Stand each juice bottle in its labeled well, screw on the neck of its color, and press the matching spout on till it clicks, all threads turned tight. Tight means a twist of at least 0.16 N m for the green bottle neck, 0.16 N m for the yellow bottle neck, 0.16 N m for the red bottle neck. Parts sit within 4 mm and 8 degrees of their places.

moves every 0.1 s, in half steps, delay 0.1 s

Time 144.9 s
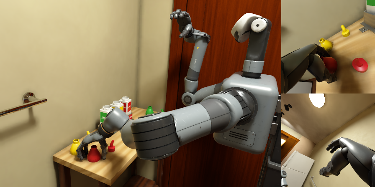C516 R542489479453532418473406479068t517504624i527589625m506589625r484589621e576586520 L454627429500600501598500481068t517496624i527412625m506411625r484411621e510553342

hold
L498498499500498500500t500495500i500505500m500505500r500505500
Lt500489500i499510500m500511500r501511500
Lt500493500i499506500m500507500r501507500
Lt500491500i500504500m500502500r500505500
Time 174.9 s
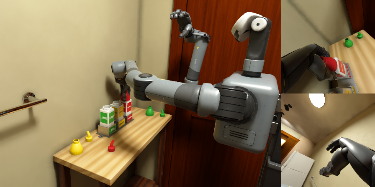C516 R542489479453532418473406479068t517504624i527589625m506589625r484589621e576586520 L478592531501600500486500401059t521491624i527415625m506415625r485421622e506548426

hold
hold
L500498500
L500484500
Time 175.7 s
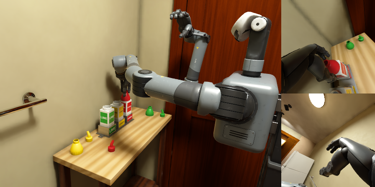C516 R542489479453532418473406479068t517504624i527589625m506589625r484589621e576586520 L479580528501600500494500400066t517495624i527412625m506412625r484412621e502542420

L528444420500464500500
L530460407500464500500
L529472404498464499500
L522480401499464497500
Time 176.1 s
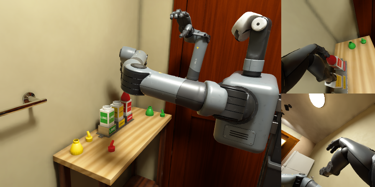C516 R542489479453532418473406479068t517504624i527589625m506589625r484589621e576586520 L484571512500600501517500402066t517495624i527412625m506412625r484412621e497536402

L514486398499464497500
L505490395498464499500e512478404
L495492397498464499500e519478408
L482496399498464499500
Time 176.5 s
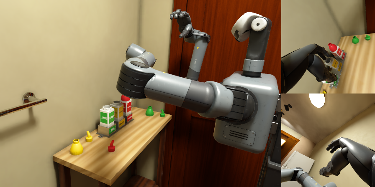C516 R542489479453532418473406479068t517504624i527589625m506589625r484589621e576586520 L486568487501600501547500412066t517495624i527412625m506412625r484412621e498530374

L470498401498464499500
L457502404498464499500
L447504409498464499500
L438510418498464499500
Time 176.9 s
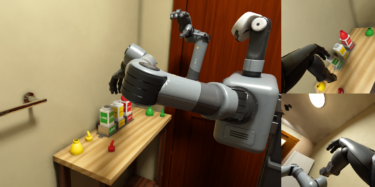C516 R542489479453532418473406479068t517504624i527589625m506589625r484589621e576586520 L479568468501600501567500425066t517495624i527412625m506412625r484412621e502529361

L428516427498464499500
L422524435498464499500e514502474
L417530443498464499500e508502486
L416536450499464502500
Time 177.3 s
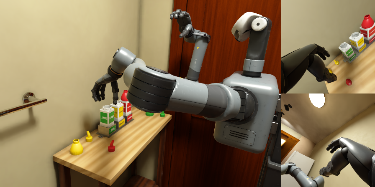C516 R542489479453532418473406479068t517504624i527589625m506589625r484589621e576586520 L460573452502600501586499449066t517495624i527412625m506412625r484412621e507530351

L417546457499464502500
L422556464499464502500
L425566470499464502500
L433574477500466500500
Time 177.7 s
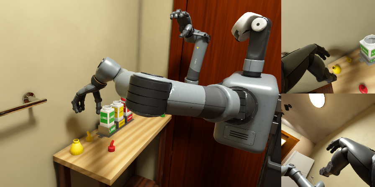C516 R542489479453532418473406479068t517504624i527589625m506589625r484589621e576586520 L444583444501600501596499471066t517495624i527412625m506412625r484412621e505533352

L443584480500464500500
L459588487499466502500
L474588493499468502500e483534527
L488574498499476502500e487526525
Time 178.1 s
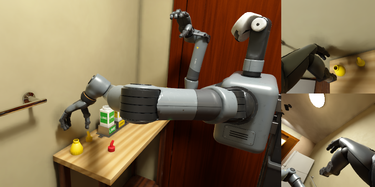C516 R542489479453532418473406478068t517504624i527589625m506589625r484589621e576586520 L433601440501600501600499497066t517495624i527412625m506412625r484412621e501541358

L496554500499484502500e491522516
L498534499500490500500e496516507
L500514500e499506502
hold
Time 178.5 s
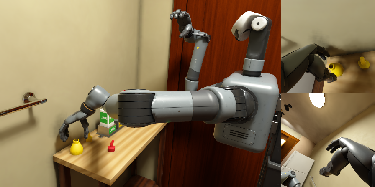C516 R542489479453532418473406478068t517504624i527589625m506589625r484589621e576586519 L432612440501600501600499508066t517495624i527412625m506412625r484412621e499546362

hold
hold
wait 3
L499498497
hold
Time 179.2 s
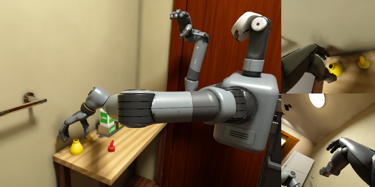C516 R542489479453532418473406479068t517504624i527589625m506589625r484589621e576586520 L432612440501600501600499508066t517495624i527412625m506412625r484412621e498546363

L500500500
hold
L500504500t499501500m500499500r500499500
L502520501501500503500
L502540501
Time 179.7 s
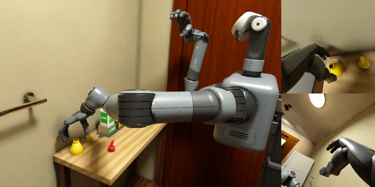C516 R542489479453532418473406479068t517504624i527589625m506589625r484589621e576586520 L431612440501600501600499508067t517495624i527412625m506412625r484411621e498547362

L502552501
L501556498
L501548498
L500536500e499508506
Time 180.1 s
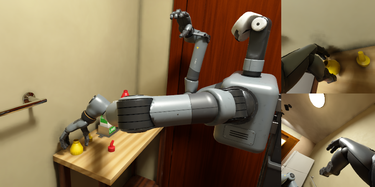C516 R542489479453532418473406479068t517504624i527589625m506589625r484589621e576586520 L432622440500600501600500508068t516496624i527412625m506411625r484411621e498551363

L500518500e496504507
Le499502502
L500500500
hold
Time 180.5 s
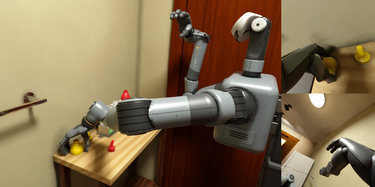C516 R542489479453532418473406479068t517504624i527589625m506589625r484589621e576586520 L432627440500600501600500508068t516496624i527412625m506411625r484411621e498552364

hold
hold
Lt500496500i500505500m500506500r500505500
Lt500490500i499510500m500511500r501510500
Lt500489500i499510500m500510500r501511500
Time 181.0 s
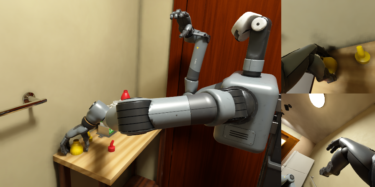C516 R542489479453532418473406479068t517504624i527589625m506589625r484589621e576586520 L432627440500600501600500508063t516494624i527415625m506415625r484414621e498552364

Lt500492500i500504500r500505500
Lt501496499i500502499m500502499r500505499
L500494500t502482498i499510499m500505499
L500470500500498500500t503469494i499518497m500509498r500503500
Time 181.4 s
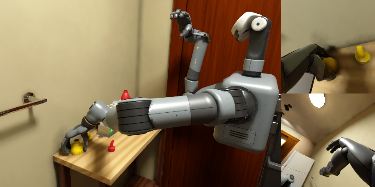C516 R542489479453532418473406479068t517504624i527589625m506589625r484589621e576586520 L432627440500600501600500508051t517487624i527420625m506420625r485424621e498552364

L502440501500494500500t503465492i498520496m500511497
L503414506501488498500i498522496m500514497r500502500
L507398513501484498500t503470493i498520496m500513497r500504500e498462508
L511392522498482499500t503474494i499518497e495458522
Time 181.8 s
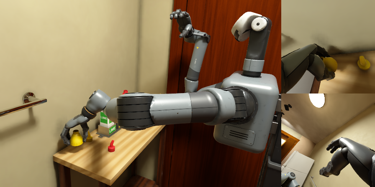C516 R542489479453532418473406479068t517504624i527589625m506589625r484589621e576586520 L432613441500600502599499515049t516486624i527421625m506421625r485426621e498548364

L514394533498480499500t503478496i499515498m500510498e492462535
L522404546498480499500t503482497i499513498m500509498
L527412558500482500500t503484498i499511499m500508499
L534428571500482500500t502486499i499510499
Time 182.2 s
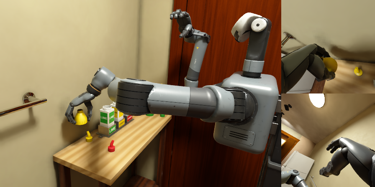C516 R542489479453532418473406479068t517504624i527589625m506589625r484589621e576586520 L436591449500600501596499529049t516487623i526421625m506421625r485429621e497540370

L539442583498480499500m500507499
L543460592498480499500i499509499e495484593
L548474597500482500500m500506499
L548486597499482502500t501483498i499510499
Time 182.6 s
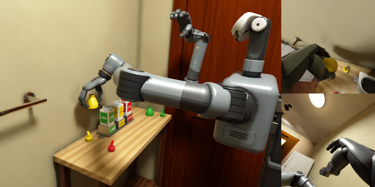C516 R542489479453532418473406479068t517504624i527589625m506589625r484589621e576586520 L445580467501600501591499542050t517488624i526421625m506422625r485429621e495537387

L548494599500482500500t501482498
L549500598500482500500e527490608
L548500599500482500500e541482613
L548500599499482502500e554492614
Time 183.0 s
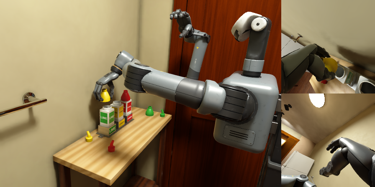C516 R542489479453532418473406478068t517504624i527589625m506589625r484589621e576586520 L456579488501600501584499555050t516488624i526421625m506421625r485429621e499536410

L547506594500482500500t502484498e565508615
L542516582502484501500
L533524566502486501500
L519532540
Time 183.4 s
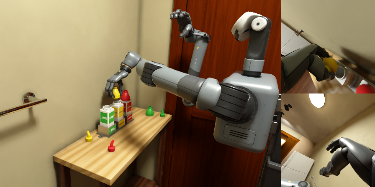C516 R542489479453532418473406479068t517504624i527589625m506589625r484589621e576586520 L466582509501600501575499566050t516488624i526421625m506421625r485429621e517539440

L507534515500496500500
L499526502
L498512499
L498504499
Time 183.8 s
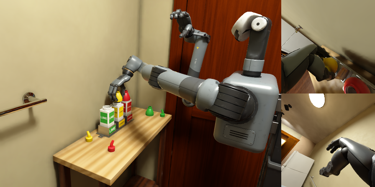C516 R542489479453532418473406479068t517504624i527589625m506589625r484589621e576586520 L467587511501600500574499568050t516488624i526421625m506421625r485429621e521542443

L500500500
hold
hold
L499500497501500503500
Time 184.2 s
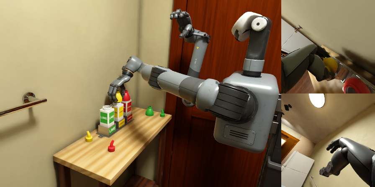C516 R542489479453532418473406479068t517504624i527589625m506589625r484589621e576586520 L467587511501600501574499568050t516488624i526421625m506421625r485429621e521542443

L498500495500498504500
L500502496
L501504498
L500504500
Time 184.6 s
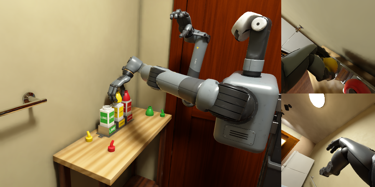C516 R542489479453532418473406479068t517504624i527589625m506589625r484589621e576586520 L467588510499600501573500568050t516488624i526421625m506421625r485429621e520542442

L500506500
L500506500
L500506500
L500506500
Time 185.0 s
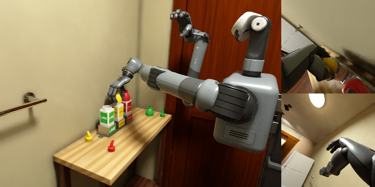C516 R542489479453532418473406479068t517504624i527589625m506589625r484589621e576586520 L467589510499600500573500568050t516488624i526421625m506421625r485429621e520543442

L502506501
L500504500
L501502498
hold
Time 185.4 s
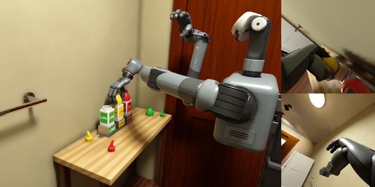C516 R542489479453532418473406479068t517504624i527589625m506589625r484589621e576586520 L467590511499600500573500568050t516488624i526421625m506421625r485429621e520543442

hold
L500502500
L500506500
L500506500
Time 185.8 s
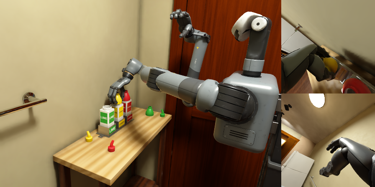C516 R542489479453532418473406479068t517504624i527589625m506589625r484589621e576586520 L467591510499600500573500568050t516488624i526421625m506421625r485429621e519543442

L500502500500506500500
L500502500500528500500
L500502500500552500500e441480433
L498500499500566500500t502483498m500507498
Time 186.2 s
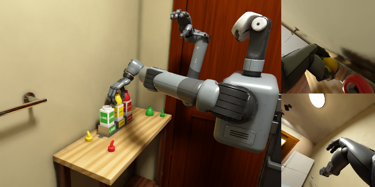C516 R543489479453532418473406479068t517504624i527589625m506589625r484589621e576586520 L467591511499600501582501557050t516487624i526421625m506421625r485429621e516543439

L498500499500578500500
L500500500500588500500e450480409
L500500500500594500500
L500500500500596500500
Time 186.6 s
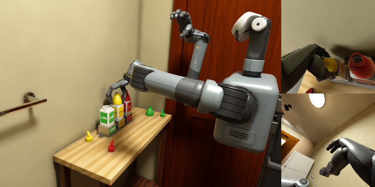C516 R543489479453532418473406479068t517504624i527589625m506589625r484589621e576586520 L468591511499600501600501491050t517488624i526421625m506422625r485429621e501538416

L500500500500594500500t502482497
L500500500500596500500i499511498e481502430
L500500500500596500500
L500500500500594500500t501482498
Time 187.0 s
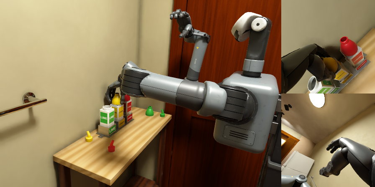C516 R542489479453532418473406479068t517504624i527589625m506589625r484589621e576586520 L468591510499600501575501434050t517487623i526421625m506422625r485429621e497538404

L500500500501590498500
L498500499501588498500
L498500499500586500500
L500500500500584500500
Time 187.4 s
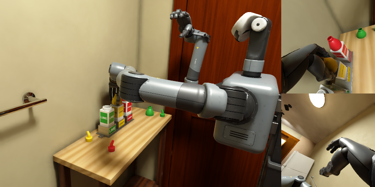C516 R542489479453532418473406479068t517504624i527589625m506589625r484589621e576586520 L468591510500600501518501402050t517488623i526421625m506422625r485429621e496541399

L501500498500562500500
L501500498502528501500
L501498498500506500500
hold
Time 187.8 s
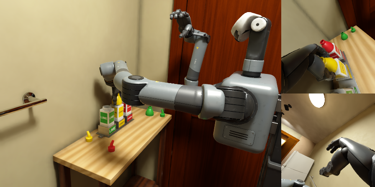C516 R542489479453532418473406479068t517504624i527589625m506589625r484589621e576586520 L468591510500600502482502402050t517488624i526421625m506422625r485429621e497546405

hold
L499500502t501485498i500509499m500506499
L499500502500498500500t500494500i500503500m500502500
Lt500501500i500499500m500499500
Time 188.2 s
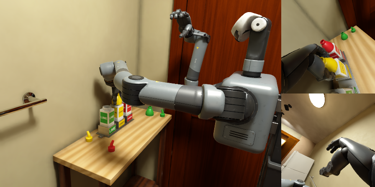C516 R542489479453532418473406479068t517504624i527589625m506589625r484589621e576586520 L468591510501600502483502402050t517488623i526421625m506422625r485429621e497546405

L501500498499492502500t500501500i500499500m500499500r500498500e499488493
L499498497499460502500t500501500i500498500m500498500r500497500
L499498497498428499500t500502500i500498500m500498500r500497500
L501498498498416499500t501503500i500497500m500497500r500497500
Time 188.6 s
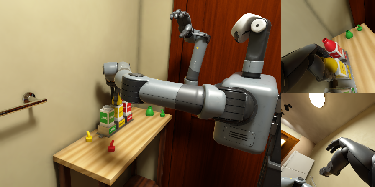C516 R542489479453532418473406479068t517504624i527589625m506589625r484589621e576586520 L468591510500600501504501400054t516490624i527419625m506419625r485427621e496543403

L503498499500414500500e500480488
L502500501502412501500
L502502501503404499500r500499500
L501500503501394498500
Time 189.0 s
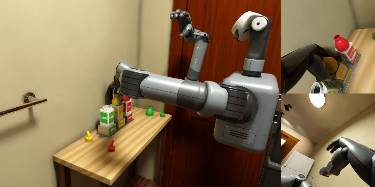C516 R542489479453532418473406479068t517504624i527589625m506589625r484589621e576586520 L468591510501600500564500423059t517492624i527416625m506417625r485424621e496538400

L501500503500390500500e521492575
L501500503499390502500
L501498503500390500500t500499500r500497500
L501498503500394500500r499492500e550510605
